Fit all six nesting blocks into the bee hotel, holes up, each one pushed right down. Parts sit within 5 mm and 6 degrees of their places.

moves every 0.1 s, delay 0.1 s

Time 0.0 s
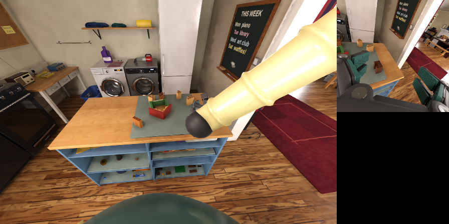C541 R550586357546537581588497452112e587467278

hold
B504500504
B514500515
B526501529
R499503505 B538501542
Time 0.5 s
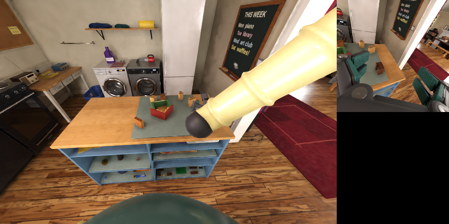C540 R549585357546537581588497452112e587467279

B547502551
R499500502 B555503561
R498499501 B560504565
B560504566
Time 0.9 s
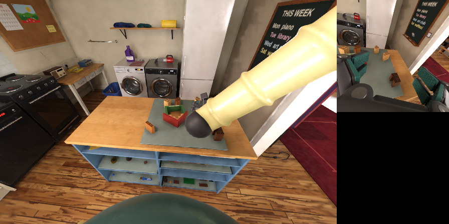C541 R549586357546537581588497452112e587467278

B559504563
B555503557
B547502548
B537502539
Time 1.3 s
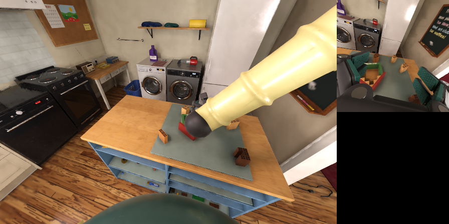C541 R549586357546538581588497452112e586467277

R500499498 B524501527
B511501511
R501498495
hold
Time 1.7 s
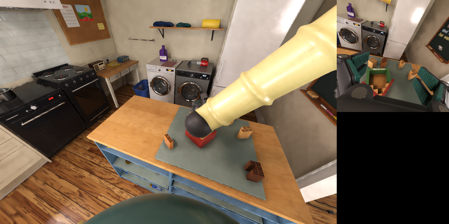C541 R550586357546537581588497452112e587467278

hold
hold
R499500501
hold
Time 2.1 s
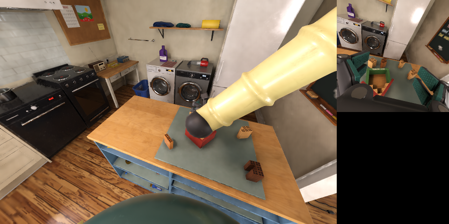C541 R550586356546537581588497452112e587467277

hold
hold
hold
R490507501498495501497 B500500500
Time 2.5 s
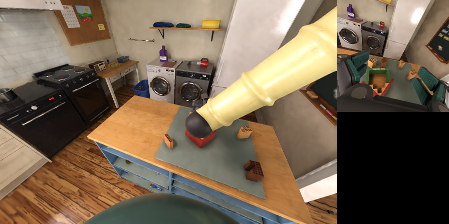C541 R550586356546537581588497452112e587467277

R480514503496489502483
R473519505495486503500
R470522506494484503477
R468523505493483503500
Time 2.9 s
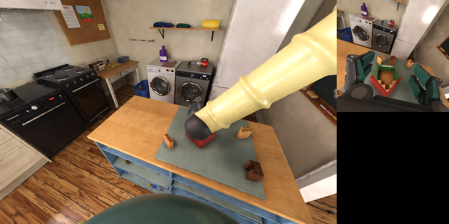C541 R539593358528545585595497470084e590472283

R468523505492483503476e510513515
R468523505493482502500e508513515
R468523505493482502486e509515517
R468524505492482501500
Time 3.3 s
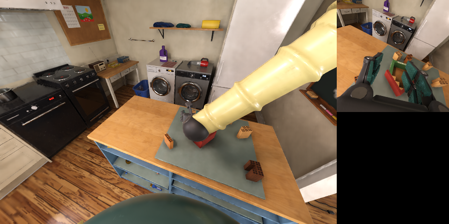C541 R523605361503556583600498498051e593478291

R469524504492482501500
R470525504492482500500
R471526504492482500500
R472527504493482500500e500517520
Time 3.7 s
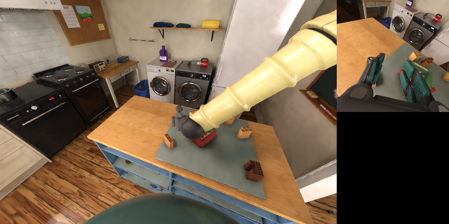C541 R512615363485564575598499521051e595485300

R473529503493483499500e496517521
R475530503493483498500e496518521
R479531503493483498500e496519521
R486532502495489499500e497523523
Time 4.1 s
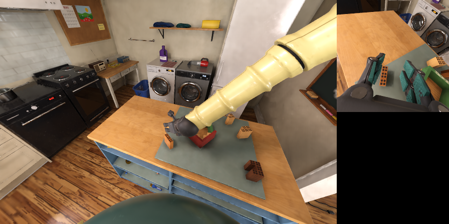C541 R501628364469572562589499545051e592492309

R492531501498495500500e499526524
R496519500499498500500e501518515
R498506500e502507505
Re501501501
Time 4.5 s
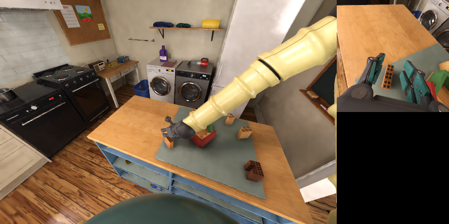C541 R499636364467573559587500549051e591500315

hold
R500502500500499500496
R500511500
R501520500501498500500
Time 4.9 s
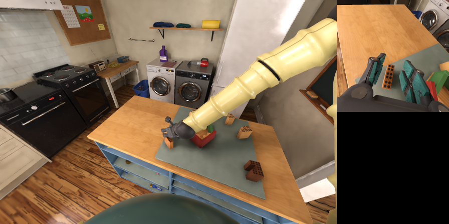C541 R499638364466573559587500550047e592502317

R501524500
R501521501500498501500e506523513
R500517500
R500512499
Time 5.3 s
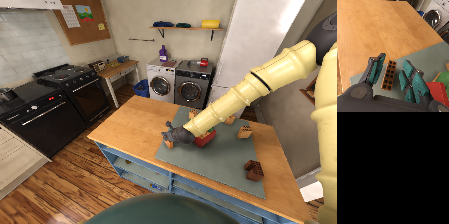C541 R499647365464573558585500552047e595512323

R500507499
hold
hold
R499499500500500500460
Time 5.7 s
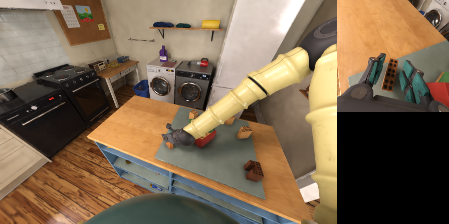C541 R499649364464573558585500552047e595514324

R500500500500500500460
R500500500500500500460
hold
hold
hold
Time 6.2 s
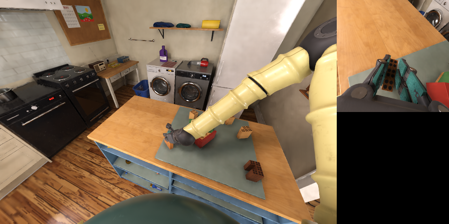C541 R499649365464573558585500552024e595514324

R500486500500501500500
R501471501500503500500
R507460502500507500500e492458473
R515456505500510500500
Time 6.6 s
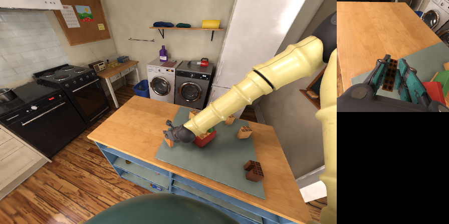C541 R500639365467572560588501548024e594503317

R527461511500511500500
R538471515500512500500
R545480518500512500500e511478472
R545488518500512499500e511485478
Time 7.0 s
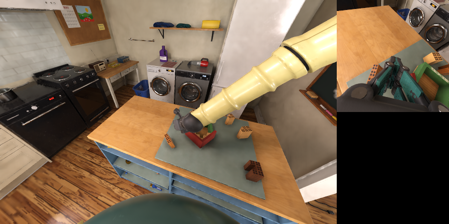C541 R515625371477572565595501532000e598489303

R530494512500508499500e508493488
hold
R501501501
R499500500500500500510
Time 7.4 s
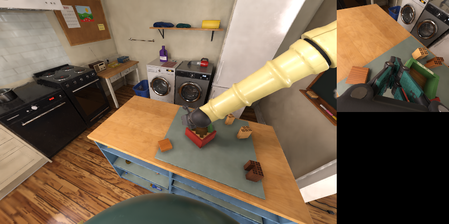C541 R524624374482573566597500525000e600488300

R497500499498497500506
R493502497495492499514
R489505495493488497500
R486506494492486496528
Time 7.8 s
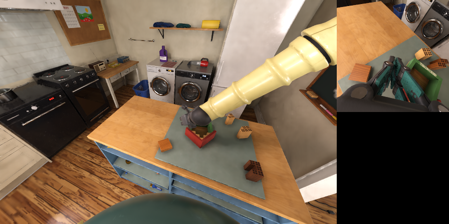C541 R521625373477577559594501535013e596485299

R485505494491484496500
R487506494490484495524
R487505494491484494500
R486505494491484494529
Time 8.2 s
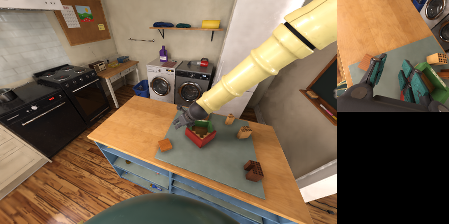C541 R515627370471586542582500557050e575477297

R486506494491484494500
R487506494492485493527
R487506494493485492500
R487506495494484492500
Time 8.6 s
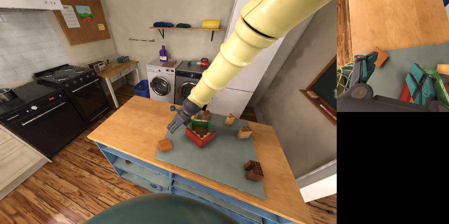C541 R508630367473594522564500577089e548474295

R490505496495489494500e472503501
Re500502503
R501500500500499500500e515501504
Re519501505
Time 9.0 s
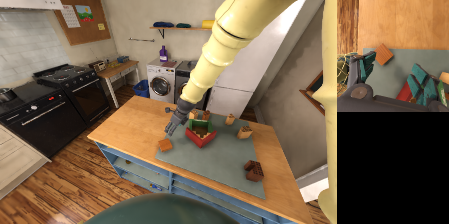C541 R506631366475595517558500581089e543475296

R500500500500500500500e518502505
Re517502504
Re516503504
Re516503504
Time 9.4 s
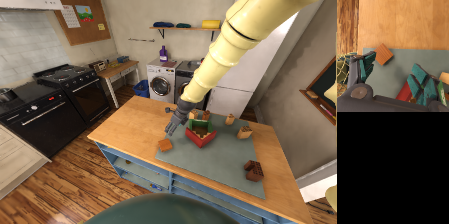C541 R507631366475595517558500581089e551476298

R498501498499497498514e509503504
R492503497497491495500
R489504496496489494500e488504505
Re501504506
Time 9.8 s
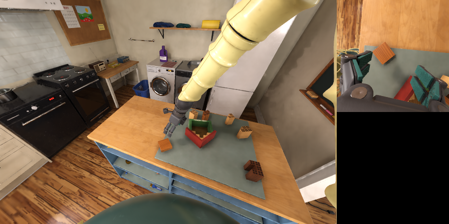C541 R504633365480597511548500588103e551477300

R499501499499498499500e514504506
Re520505506
R501500500e521505505
Re520505505
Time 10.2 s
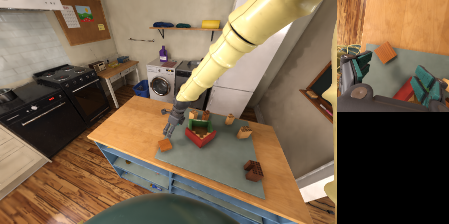C541 R504633365480597510548500588103e558479302

Re520506506
Re521507506
R499500500500498499505e515507506
R494503497498492495500e497506507
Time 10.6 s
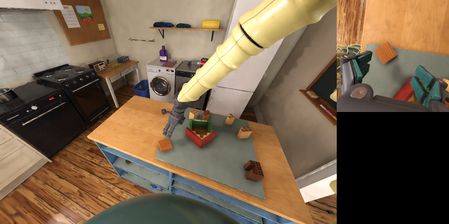C541 R503633365480598510547500588104e565482305

R488505495496487492500
R485507495496484490500
R487507495497484490500
R489507495497485490500
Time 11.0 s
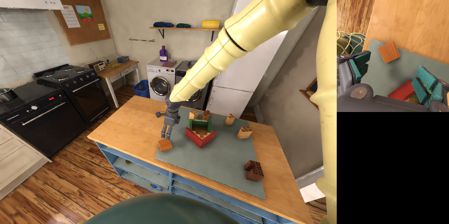C541 R498636363493600502526500597108e557484308

R489508495498485490500
R488509495499484490500e470506505
R489509496499484490500e470506503
R490510496500484490500e473508505
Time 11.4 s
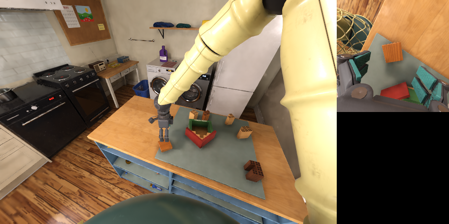C541 R494640361508600500502500600108e543487310

R491511496501484489500e482512509
R493512497501485489500e489515512
R493513498502485490500e492516513
R495513498503485490500e494517514
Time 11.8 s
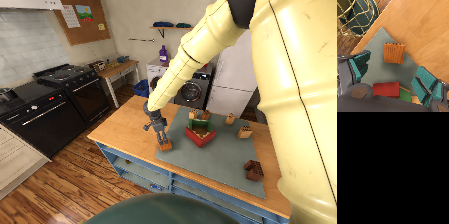C541 R490645359523597505478500598108e538493315

R497514498503486491500e496518515
R498517499502489494500e499519515
R499516500501493496500e501517514
R500509500e502510508
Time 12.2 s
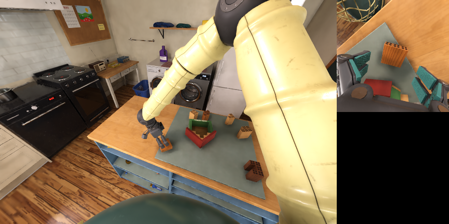C541 R489652359532594513462501592108e537501322

hold
hold
hold
R500513500500500501494
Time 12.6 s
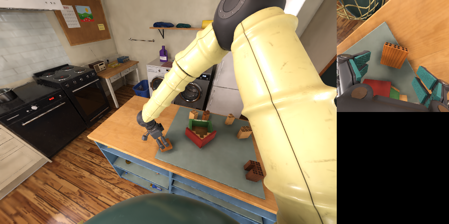C541 R489652359532594513462500592108e537502323

R501525500500501501493e494516510
R502527500e502521515
R504522502e512522517
R506518502e510518513
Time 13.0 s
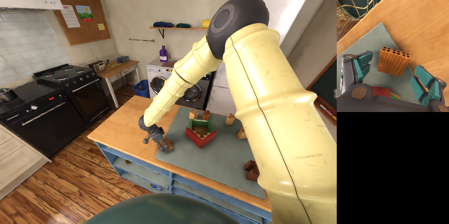C541 R490663359531594512463500593101e538511329

R505514502
hold
R500502500
hold
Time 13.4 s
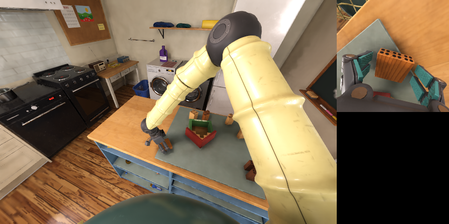C541 R491667360531594513462500593101e539514330

R501500500500500501460
R500499500500500500460
R499499500500500500460
R499500500500500500460
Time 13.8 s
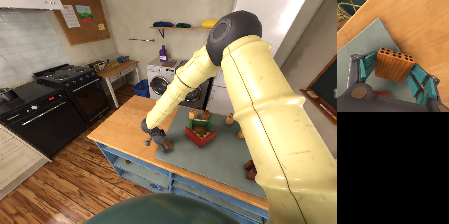C541 R491666360531594513462500593076e539513330

R501501500500500500490
R501500500500500500490
R500500500500500500490
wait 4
R500491500499501502500
